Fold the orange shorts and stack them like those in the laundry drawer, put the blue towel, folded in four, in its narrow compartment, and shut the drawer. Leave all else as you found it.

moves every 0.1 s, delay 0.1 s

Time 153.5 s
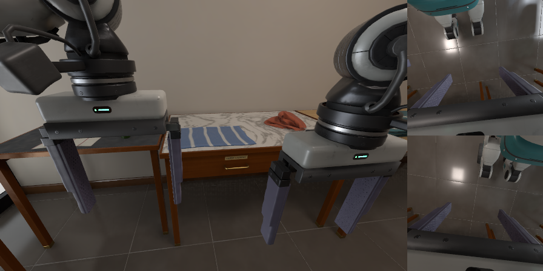C524 R541562291500600500401500488128e606489254 L469550295500600500401500487128e403496263 E493524

hold
R503500501 L495501498
R507501501 L486504495
R511501502 L478506493
R514501503 L474507491
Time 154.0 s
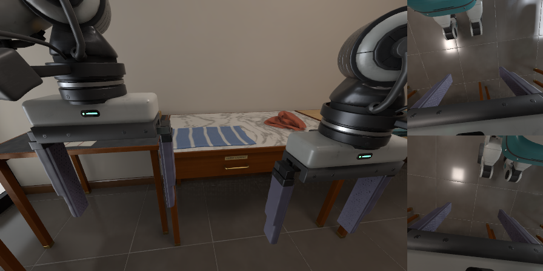C524 R543562291500600500401500488128e607489254 L465551294500600500401500488128e400497262 E493524

R516501503 L470508490
R518502503 L467509489e472511481
R518502504 L464510488e471512478
R520502504 L462510487e471515476
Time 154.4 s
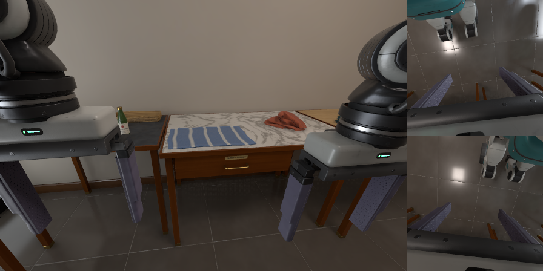C524 R550563293499600500401500488128e612494252 L452555290500600500401500488128e389502255 E493524

R520501504 L461510487e472518475
R521501504 L461510487e473520474
R520501504 L462510487e476520474
R519502504 L463510487e479520474
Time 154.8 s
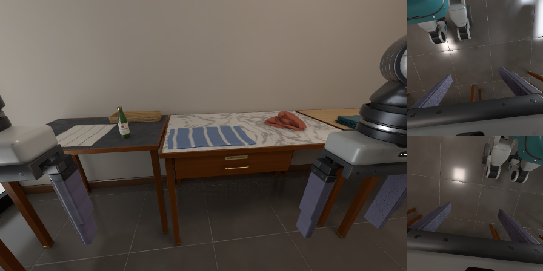C524 R559563295499600500401499488128e618500250 L435559284501600500401501488128e376510244 E493524

R518502504 L466509488e482519475
R517501504 L469508490
R515501503 L473507491
R512501502 L477506492
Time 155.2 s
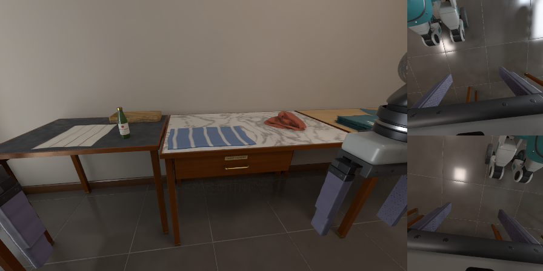C524 R566564296499600500401499488128e623505247 L420563279501600500401501487128e367519233 E493524

R507501501 L485504495
R503501501
L499500500
R500500500
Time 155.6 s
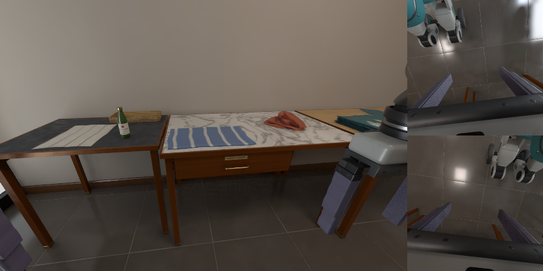C524 R569565297500600500401500488128e624508247 L415564277500600500401500488128e365523228 E493524

hold
B500500498
B500500492
B500500483
B500500474
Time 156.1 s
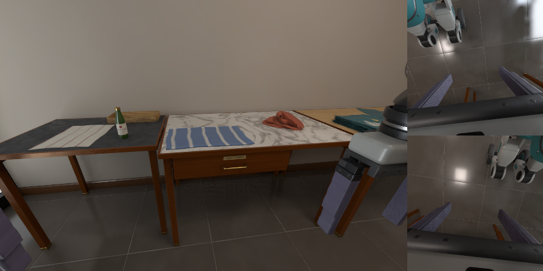C524 R569564297500600500401500488128e624508247 L415564277500600500401500487128e365523227 E493524

R501500500 B500500465
B500500458
L501500501 B500500451
R500500499 B500500444
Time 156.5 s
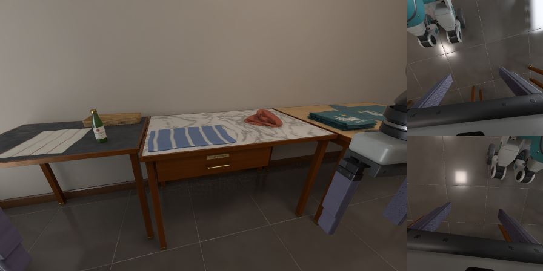C524 R569564297500600500401500488128e624508249 L415564277500600500401500488128e364523226 E493524

B500500438
B500500432
R501500500 B500500428
B500500424
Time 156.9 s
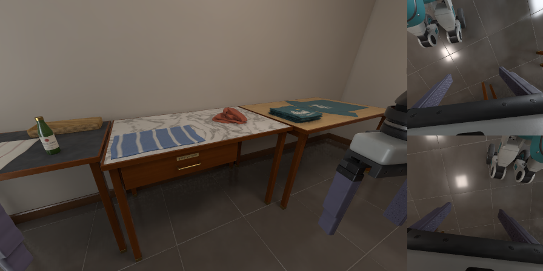C524 R569564296500600500401500488128e623508250 L415564278500600500401500487128e364523225 E493524

B500500421
B500500419
B500500418
B500500418
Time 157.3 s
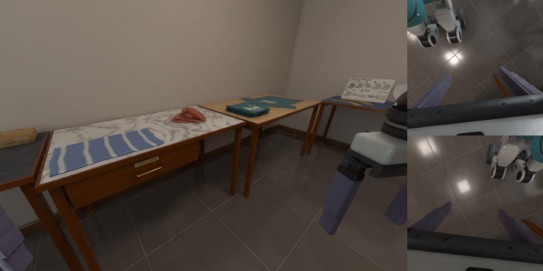C524 R569564296500600500401500488128e623508250 L415564278500600500401500487128e364523224 E493524

B500500419
B500500421
B500500423
B500500426
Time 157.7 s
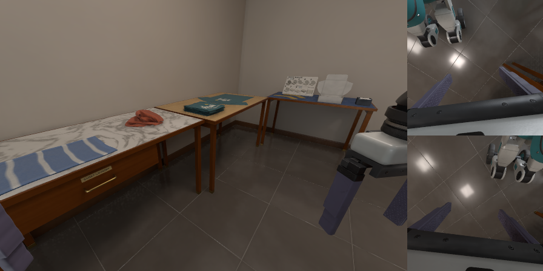C524 R569564296500600500401500488128e623508250 L415564278500600500401500487128e364523224 E493524

B500500431
B500500436
B500500442
B500500448
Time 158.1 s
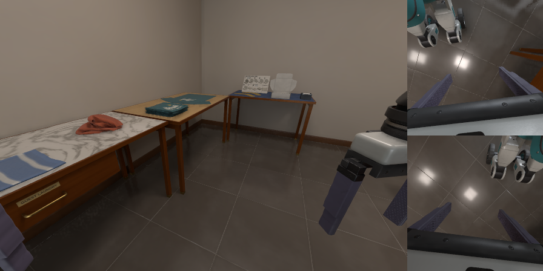C524 R569564296500600500401500488128e624508249 L415564278500600500401500487128e365523225 E493524

R499500500 B500500455
B500500463
B500500471
B500500479
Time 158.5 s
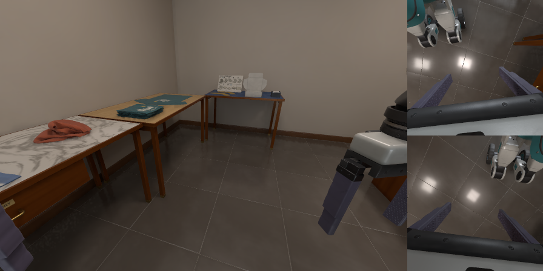C524 R569564296500600500401500488128e624508248 L415564278500600500401500487128e365523227 E493524

L499500499 B500500488
R499500501 B501500496
B506500500
B514500501
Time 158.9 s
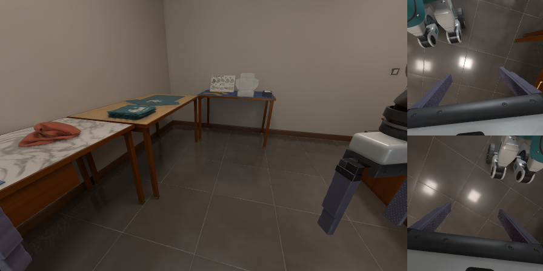C524 R569564297500600500401500488128e624508246 L415564277500600500401500488128e365523228 E493524

B523500500
B532500500
B540500500
B547500501
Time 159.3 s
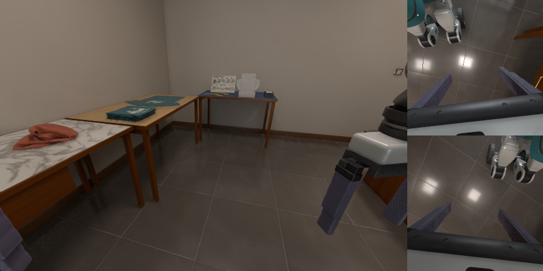C524 R569564297500600500401500488128e624508245 L415564277500600500401500488128e365523226 E493524

B553500501
B559500501
B563500500
B566500500
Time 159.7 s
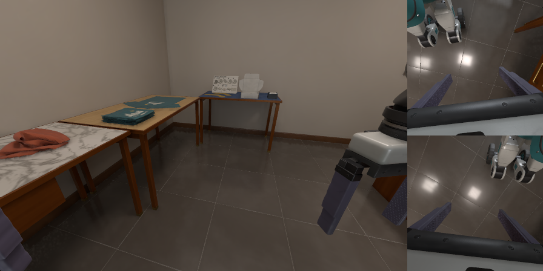C524 R569564297500600500401500488128e625508243 L415564277500600500401500487128e365523225 E493524

B568500501
B570500501
B570500501
B568500501
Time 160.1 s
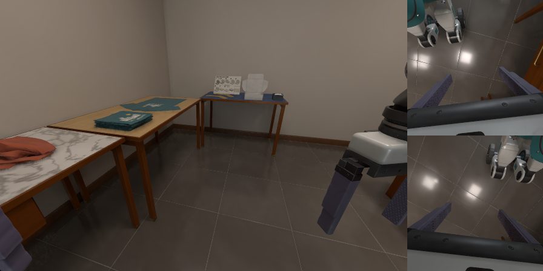C524 R569564297500600500401500488128e625508243 L415564277500600500401500487128e365523224 E493524

B566500501
B562500501
B558500501
B552500500
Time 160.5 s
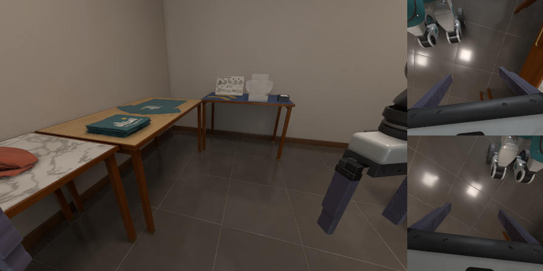C525 R569565297500600500401500488128e625508243 L415564277500600500401500487128e365523225 E493524

B546500500
B538500501
B530500501
B522500500
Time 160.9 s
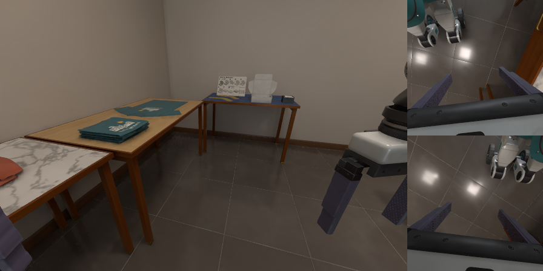C525 R569565297500600500401500488128e624508245 L415564277500600500401500487128e365523226 E493524

B513500500
hold
B500500505
B500500513
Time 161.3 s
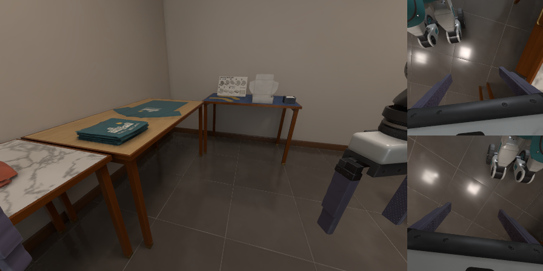C524 R569564297500600500401500488128e624508247 L415564277500600500401500487128e365523228 E493524

B501500522
B501500530
L500500499 B500500538
B500500546
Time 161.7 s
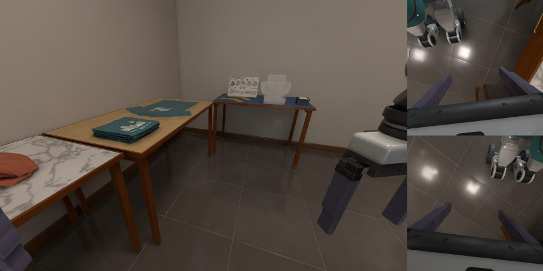C524 R569564297500600500401500488128e625508245 L415564277500600500401500487128e365523230 E493524

R499500500 L499500499 B500500553
B500500560
B500500566
B500500570
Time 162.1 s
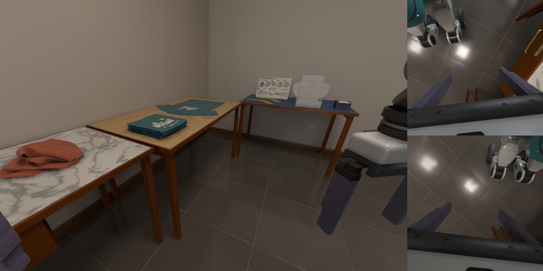C524 R569565297500600500401500488128e625507244 L415564277500600500401500487128e365523231 E493524

R500500501 B500500574
B500500577
B500500580
B500500582
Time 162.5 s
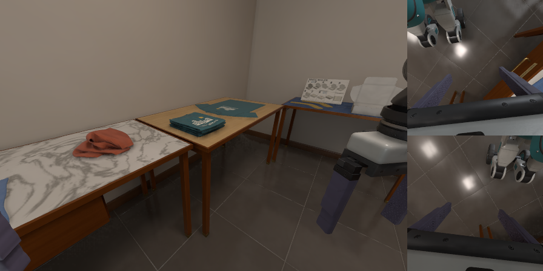C524 R569565297500600500401500488128e625507243 L415564277500600500401500487128e365523232 E493524

B500500582
B500500581
B500500580
B500500578
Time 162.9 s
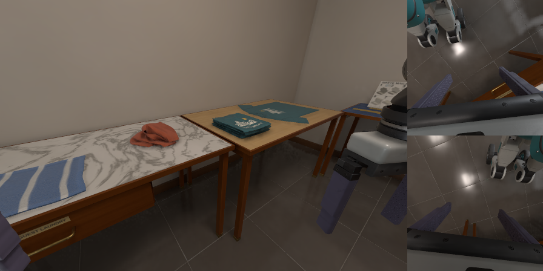C524 R569565297500600500401500488128e625507243 L415564277500600500401500487128e365523232 E493524

B500500575
B500500571
B500500566
B500500560
